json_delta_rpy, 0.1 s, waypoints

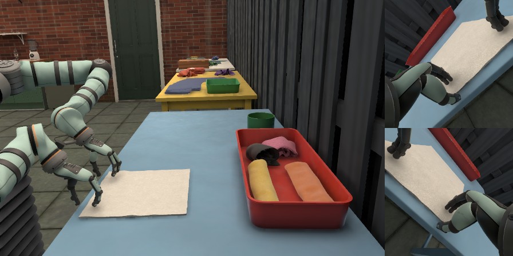R 442 -78 24, 4 0 -100, 100 -1 4, 34, tips 13 16 105, 18 62 106, 3 63 106. L 441 91 25, 4 0 -100, -100 1 -4, 34, tips 13 -16 104, 18 -63 105, 3 -63 105. Base. Camera 764 -780 425, -5 96 -29, 100 4 -4

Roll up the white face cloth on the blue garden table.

{"right": {"position": {"x": 2.5, "y": 0.0, "z": -5.6}, "rotation": {"roll": 0.0, "pitch": 0.5, "yaw": -0.3}, "grip": 0.42, "thumb": {"thumb_x": 0.1, "thumb_y": 0.1, "thumb_z": 0.0}, "index": {"index_x": 0.9, "index_y": 0.3, "index_z": 0.7}, "middle": {"middle_x": 0.0, "middle_y": 0.1, "middle_z": 0.0}}, "left": {"position": {"x": 1.0, "y": 0.1, "z": -5.5}, "rotation": {"roll": 0.0, "pitch": 0.6, "yaw": 0.0}, "grip": 0.41, "thumb": {"thumb_x": 0.1, "thumb_y": 0.2, "thumb_z": 0.0}, "index": {"index_x": 0.0, "index_y": 0.5, "index_z": 0.1}, "middle": {"middle_x": 0.0, "middle_y": 0.5, "middle_z": 0.1}}, "base": {"forward": -0.1, "left": -0.5, "turn_left": 0.0}}
